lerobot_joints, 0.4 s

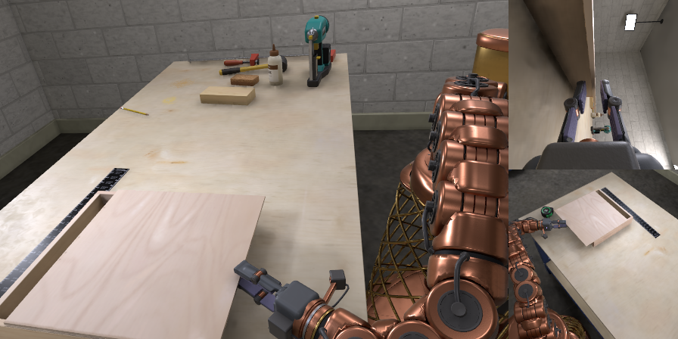R joints -19 26 -8 12 -74 35 37, 714 8 67, 20 -98 -1, 1 0 100, 22. Torso joints 547. Camera 925 420 557, -44 -73 -52, -82 57 -10
{"j1.pos": -19.0, "j2.pos": 25.7, "j3.pos": -7.8, "j4.pos": 11.9, "j5.pos": -73.6, "j6.pos": 35.4, "j7.pos": 36.8, "grip.pos": 23, "t1.pos": 547.4}

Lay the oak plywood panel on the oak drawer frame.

{"j1.pos": -19.5, "j2.pos": 22.4, "j3.pos": -8.0, "j4.pos": 16.5, "j5.pos": -68.2, "j6.pos": 33.9, "j7.pos": 45.2, "grip.pos": 23, "t1.pos": 547.3}
